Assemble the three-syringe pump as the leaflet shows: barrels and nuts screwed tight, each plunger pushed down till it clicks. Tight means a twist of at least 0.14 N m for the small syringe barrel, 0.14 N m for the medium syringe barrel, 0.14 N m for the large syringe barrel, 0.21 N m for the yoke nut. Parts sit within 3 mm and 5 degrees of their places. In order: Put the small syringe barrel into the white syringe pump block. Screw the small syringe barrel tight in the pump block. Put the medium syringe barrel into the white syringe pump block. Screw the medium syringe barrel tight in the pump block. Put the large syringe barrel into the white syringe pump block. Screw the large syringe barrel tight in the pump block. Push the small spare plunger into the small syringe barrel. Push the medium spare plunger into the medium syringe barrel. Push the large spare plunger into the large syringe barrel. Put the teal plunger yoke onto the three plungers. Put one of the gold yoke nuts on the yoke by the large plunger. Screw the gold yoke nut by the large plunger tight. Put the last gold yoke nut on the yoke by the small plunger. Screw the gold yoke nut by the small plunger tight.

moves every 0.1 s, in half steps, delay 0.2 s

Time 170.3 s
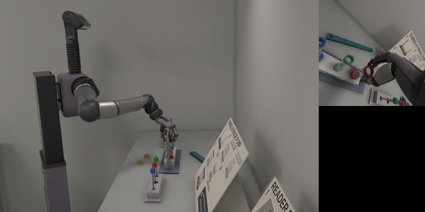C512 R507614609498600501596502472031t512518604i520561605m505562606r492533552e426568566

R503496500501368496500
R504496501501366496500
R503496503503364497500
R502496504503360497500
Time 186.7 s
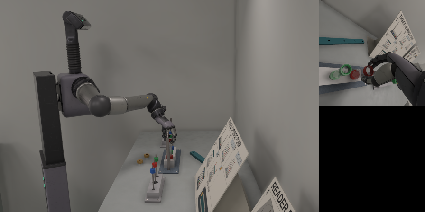C512 R507615609499600501577501437032t512517605i520562606m505562606r492534555e438563570

R500498500500360497500
R503496500501364496500e461494493
R503496500501366496500
R503496500501366496500
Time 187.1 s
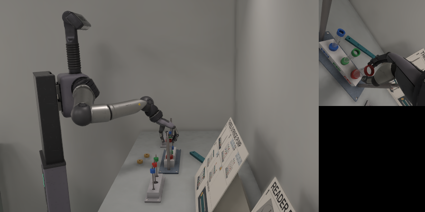C512 R506615609498600500599502512032t512517605i520562606m505562606r492534555e421571566

R502496501501364496500
R502496504503362497500
R500496506503358497500
R500496506504356498500
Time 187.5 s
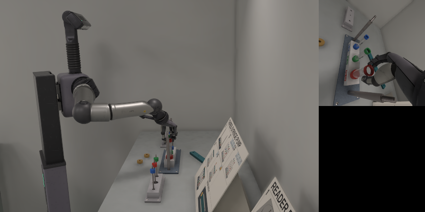C512 R507615608499600499564502577032t512517605i520562606m505562606r492534555e423568566

R500496506503356500500
R502496504503368500500t500506500i500494500m500494500
R502496504501390498500
R500496503t500506500i500494500m500494500
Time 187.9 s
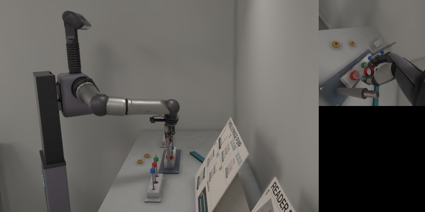C512 R507615608499600499488501599032t512517605i520562606m505561606r492534555e439562570

R499496502501490498500t500502499i500498499m500498499
R497498500500548500500t500507498i499497499m500496498
R497498500500594500500t500512497i499495499m500494498r500500498
R499498502500624500500t500515496i499493498m500493497
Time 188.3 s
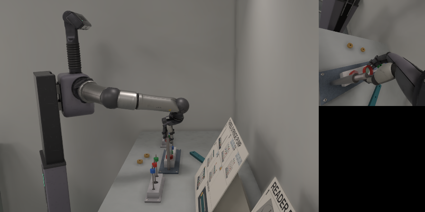C512 R507615609500600500457500590025t513519605i520557605m505558606r492534555e450557576

R499498502500638500500r500500497
R499498502500642500500t502513497m499492497
R499496502501642498500t503513497r500500498
R499496502501638498500r500500498
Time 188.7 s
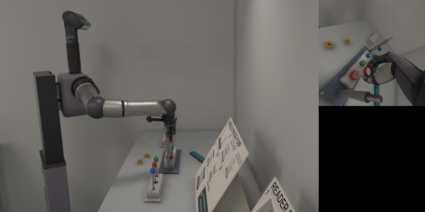C512 R507615609499600499523501597023t511521604i520556605m506558605r492534552e436564569

R499496502501632498500
R499496502501628498500r500500498e464520498
R500498503501630498500e492526503
R500498503500634497500r500501498
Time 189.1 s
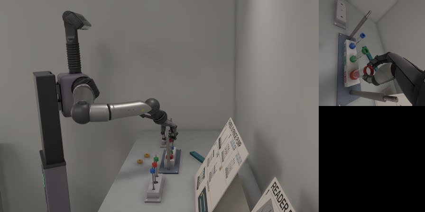C512 R507615609499600499585501553023t512522604i521557605m505558605r492534550e421568566

R500496503498640499500
R499496502498644499500
R499496502498646499500
R500496500497642497500t504512497r499501499
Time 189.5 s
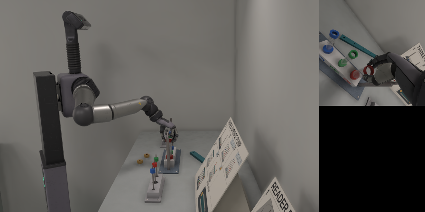C512 R507615609499600501598502480023t512522604i520557605m505558605r492535548e423571566

R498496499496624499500
R497496497494598500500t508512497
R496496499496562502500
R497496500497532500500t511513497r500501499
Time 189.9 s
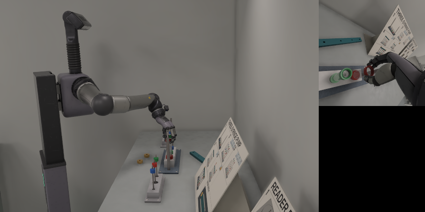C512 R507615609500600501557501418022t507522604i521556605m505558606r491535547e441562571

R499496502
hold
hold
hold
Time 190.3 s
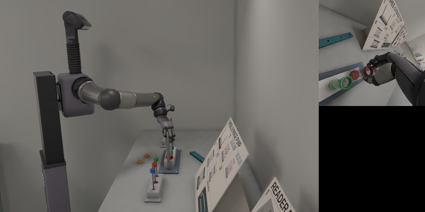C512 R507615609500600500541500409022t510522604i521556605m505557605r491536546e448558574

Rt508514497i497493499
hold
R497496500500502500500
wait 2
Rt504507499i499496499m500497499
Rt499500500i500499500m500500501
Rt500499500i500502500m500502500
Rt500498500i500503500m500503500
Rt501497500i499504500m500504500
Rt501494500i499506500m500505500r500499502
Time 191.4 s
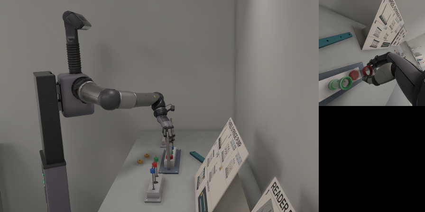C512 R507615609500600500540500408026t511519605i521558606m505558606r491536546e448558574

Rt501496500r500498505
Ri500502499r500498506
Rr501498505
Rt501500500r501499504
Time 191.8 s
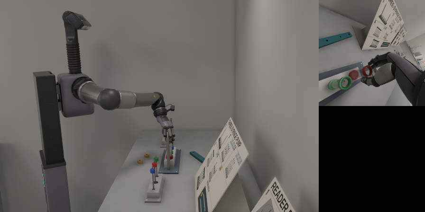C512 R507614608500600500540500408036t512515605i520564606m505563606r491535550e448558574

hold
Rr500500502
hold
hold
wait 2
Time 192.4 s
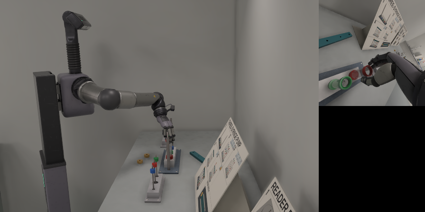C512 R507614609500600500540500408036t512515605i520564605m505564606r492533555e448558574

hold
R500500503
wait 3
R498476499
R500454494497498497500t500503499i500497500m501497499
R508434478493494486500t501508499m500496499
R516424461487490475500t500502500m500498500
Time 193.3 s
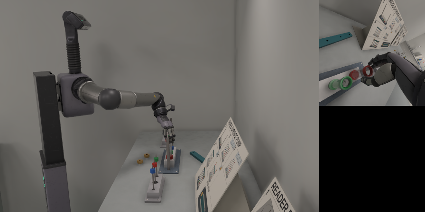C512 R507614609500600500540500408036t512515605i520564605m505564606r492533555e448557574

R520422443482486469500t500508499i500497500m500496499r500500499
R522422435480484465500t500498500i500500501m500501500r500501500
R518428431479482463500i500501500m500501500
R512438428479482463500i500501500r500500501
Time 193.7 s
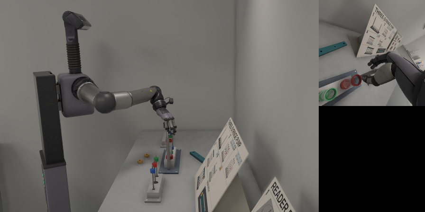C512 R509603603511599495544491410028t513520604i520560605m505560605r492533555e442561571

R504452422482480472500
R494468413486478483500
R480488401493474499500
R468508393498470514500e394558501
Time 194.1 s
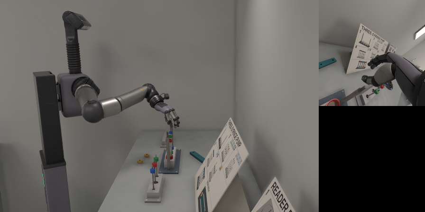C512 R513592591531594487549472418030t513518604i520561605m505561605r492534556e430569568

R456524388502468523500
R451536389502466525500
R448544389503466527500
R445546389503466527500
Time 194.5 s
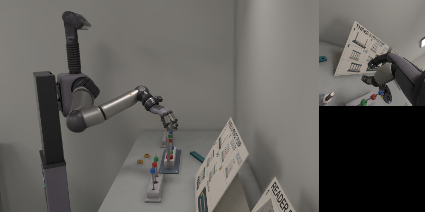C512 R508592573529595490563473427030t513518604i520561605m505561605r492534556e413579567

R447546388503466527500
R447546390503466527500
R450544393503468527500e482492500
R453544404503470524500e493494499
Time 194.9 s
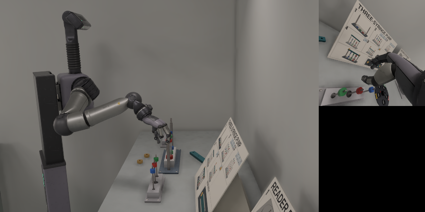C512 R499600555515599496579486441030t513518604i520561605m505561605r492534556e401581569

R465542430501478517500
R479542460
R490530484
R498516496499498502500
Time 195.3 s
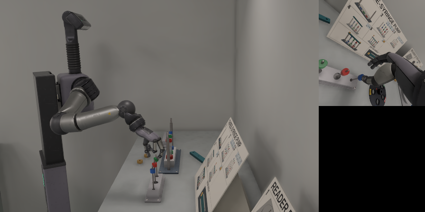C512 R491607538502600500589498455030t513518604i520561605m505561605r492534556e398580569

hold
hold
hold
hold
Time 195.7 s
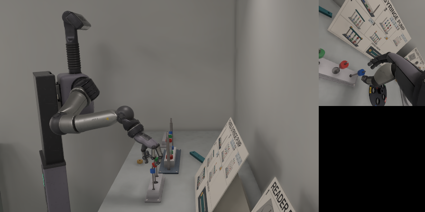C512 R489611536500600500590500457030t513518604i520561605m505561605r492534556e398580569

hold
hold
hold
R500498503
hold
R502498504
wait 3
R502514504
R503530503
R503542503
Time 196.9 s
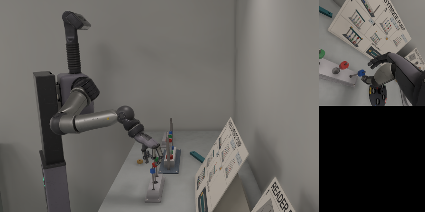C512 R490611536500600500590500457030t513518604i520561605m505561605r492534556e398580569

R503542503
R502528504
R500514503
hold
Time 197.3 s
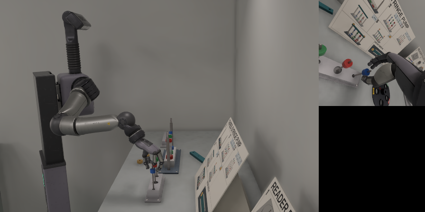C512 R490618536500600500590500457030t513518604i520561605m505561605r492534556e398581569

Rt500504500i500496500m500496500
Ri500495500
Rt500504500i500495500m500495500
Rt500504500i500495500m500495500
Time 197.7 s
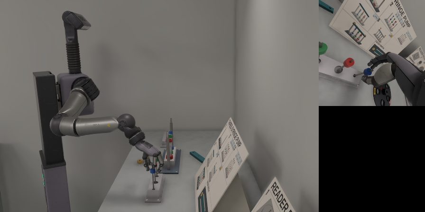C512 R490619536500600500590500457027t513519604i520559605m505559605r492534556e398581569

Ri500495500m500495500
Rt500503500i500495500m500495500
Rt499503500i500495500m500495500
Rt499499500i500495500m501500500
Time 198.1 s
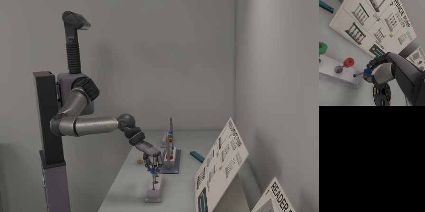C512 R490619536500600500590500457017t513523604i520553605m505553605r492534556e398581569

Rt500501500i500499500m500499500
Rt501506499i500499499m500497499r500500499
Rt501510497i499498498m500495498r500500497
Rt501509498i499497499m500496498
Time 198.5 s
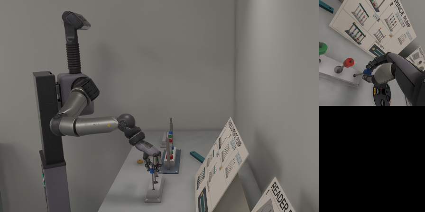C512 R490619536500600500590500457016t512522605i520550606m505552606r492534556e398581569

Rt501509498i499496499m500495498
Rr500500498
Rr500500498
Rr500500498
hold
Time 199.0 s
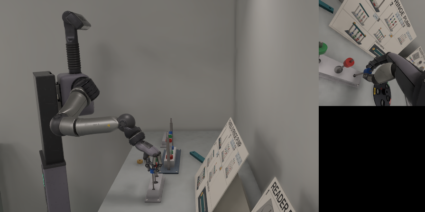C512 R490619536500600500590500457014t513524604i520550605m506552605r492534552e398581569

Rr500500498
hold
R500486503
R500462503r500501498e505496497
R507436514e510490495
R515418534500496500500e515484492
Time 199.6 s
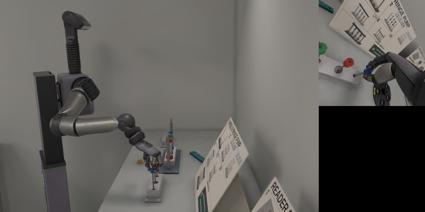C512 R490618536500600500590500457014t513524604i520550605m506552605r492534549e398581569

R529416562500492500500e522478490
R540422588499488502500r500501499e529476488
R549430606499486502500e539478489
R552436614500486500500e549480489
